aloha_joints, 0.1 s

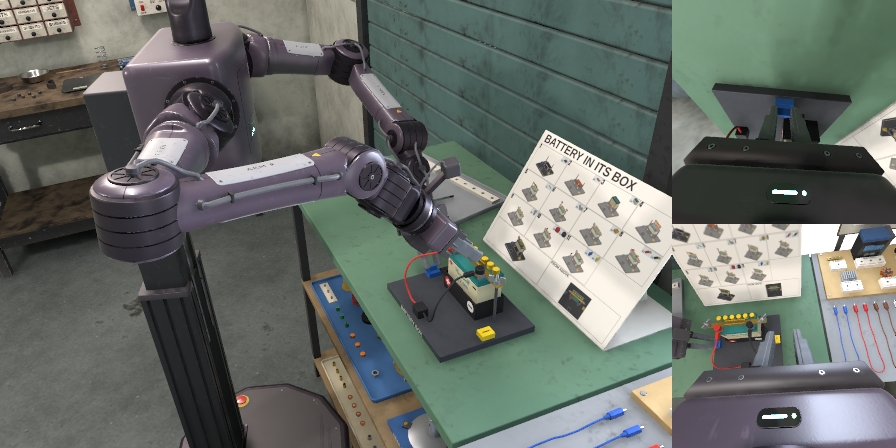R joints 42 97 -48 129 -39 -12 -76, 492 -316 267, 68 19 -71, 27 -96 0, 26. L joints 76 24 -107 89 -40 -7 77, 483 -43 48, 14 -45 -88, 96 29 0, 18. Torso joints 840. Base. Camera 283 -1086 814, 0 85 -52, 100 -5 -8
[1.330, 0.414, -1.860, 1.552, -0.694, -0.118, 1.344, 0.16, 0.739, 1.702, -0.837, 2.260, -0.685, -0.213, -1.330, 0.23, 0.840, 0.000, 0.000, 0.000]

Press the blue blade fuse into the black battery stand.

[1.318, 0.398, -1.873, 1.526, -0.700, -0.122, 1.340, 0.00, 0.741, 1.694, -0.831, 2.254, -0.696, -0.212, -1.328, 0.23, 0.839, 0.000, 0.000, 0.000]
